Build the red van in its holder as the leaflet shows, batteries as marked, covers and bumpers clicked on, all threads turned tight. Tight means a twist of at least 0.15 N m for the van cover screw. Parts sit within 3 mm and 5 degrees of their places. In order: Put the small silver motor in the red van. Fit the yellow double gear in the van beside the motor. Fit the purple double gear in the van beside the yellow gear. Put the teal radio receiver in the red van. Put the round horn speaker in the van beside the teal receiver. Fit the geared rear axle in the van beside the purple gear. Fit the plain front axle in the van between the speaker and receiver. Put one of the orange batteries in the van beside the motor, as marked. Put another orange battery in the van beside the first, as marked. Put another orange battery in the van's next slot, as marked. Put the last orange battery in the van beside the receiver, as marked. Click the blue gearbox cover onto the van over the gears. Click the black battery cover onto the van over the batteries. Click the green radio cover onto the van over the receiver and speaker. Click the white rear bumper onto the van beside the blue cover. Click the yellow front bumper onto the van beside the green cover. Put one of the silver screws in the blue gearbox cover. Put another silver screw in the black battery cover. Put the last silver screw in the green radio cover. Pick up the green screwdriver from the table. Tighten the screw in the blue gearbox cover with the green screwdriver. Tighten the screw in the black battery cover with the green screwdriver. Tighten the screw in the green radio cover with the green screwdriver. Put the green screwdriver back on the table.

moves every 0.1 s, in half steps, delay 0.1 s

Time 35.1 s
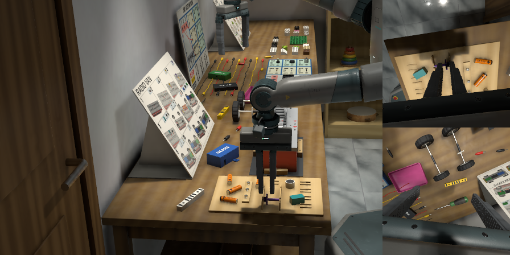C522 R529630780500600500429500429128e579571849 L535681586500600500402500518017e619600574

L502508501
hold
hold
L502498501500500500483
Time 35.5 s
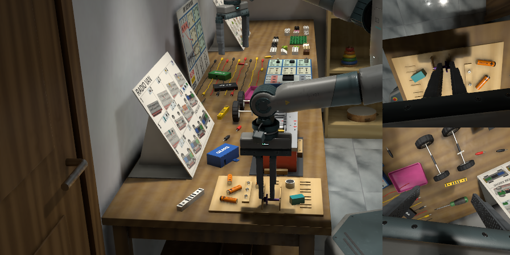C522 R530630780500600500429500429128e579571849 L535683586500600500402500518017e619601574

hold
hold
hold
hold
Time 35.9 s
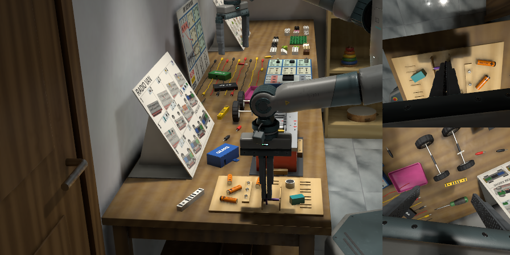C522 R529630780500600500429500429128e579571850 L535683586500600500402501518003e619601574

hold
L501474503
L504450508
L507422528
L512410554
L517410581e493458506
